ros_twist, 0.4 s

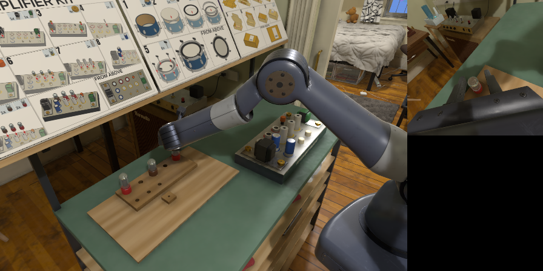R 698 255 128, 72 -41 -56, -49 -87 1, 43. Base. Camera -27 611 647, 71 -46 -54, -56 -83 -2

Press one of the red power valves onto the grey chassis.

twist: {linear: {x: 0.026, y: 0.016, z: -0.002}, angular: {x: 0.02, y: 0.03, z: 0.01}}
gripper: {position: 0.043}
cmd_vel: {linear: {x: 0.000, y: 0.000}, angular: {z: 0.000}}
